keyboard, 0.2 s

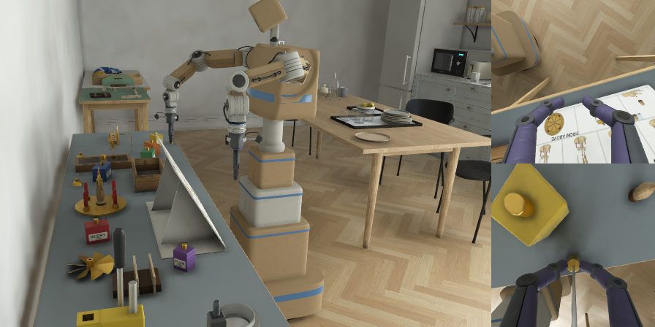R -386 630 2331, 0 100 0, -6 0 100, 15, tips 0 -16 145, 0 16 146. L -19 496 1415, 0 100 0, 5 0 -100, 27, tips 0 22 146, 0 -21 146. Base. Camera 653, 1 31 95, 100 -3 0

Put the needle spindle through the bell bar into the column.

R> r4 x15 L> x1
